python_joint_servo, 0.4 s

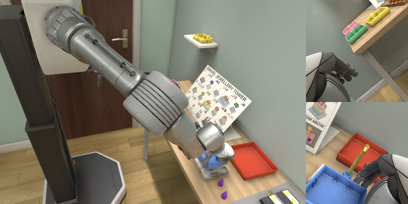R joints 46 80 -97 95 12 -14 100, 565 -485 875, -5 12 -99, 100 -6 -6, 69, tips 11 7 134, 26 92 135, 7 91 135, -11 47 60. L joints -50 11 -12 134 1 -40 0, 246 310 833, 13 5 -99, -99 5 -13, 104, tips 9 10 133, 25 -112 135, 7 -113 135, -11 -113 131. Torso joints 858. Base. Camera 101 -895 1550, 31 75 -58, 94 -33 6
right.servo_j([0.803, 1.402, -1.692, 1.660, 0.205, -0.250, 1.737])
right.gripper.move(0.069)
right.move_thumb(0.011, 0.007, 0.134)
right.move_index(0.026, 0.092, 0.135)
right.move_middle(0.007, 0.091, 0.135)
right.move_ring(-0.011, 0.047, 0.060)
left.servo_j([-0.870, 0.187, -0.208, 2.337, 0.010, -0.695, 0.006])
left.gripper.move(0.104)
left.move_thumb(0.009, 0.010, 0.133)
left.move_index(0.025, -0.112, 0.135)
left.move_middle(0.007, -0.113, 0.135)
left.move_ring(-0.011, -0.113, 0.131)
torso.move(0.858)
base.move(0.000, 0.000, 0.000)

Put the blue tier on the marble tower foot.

right.servo_j([0.745, 1.362, -1.645, 1.610, 0.175, -0.242, 1.743])
right.gripper.move(0.054)
right.move_thumb(0.014, 0.031, 0.132)
right.move_index(0.025, 0.081, 0.135)
right.move_middle(0.007, 0.080, 0.134)
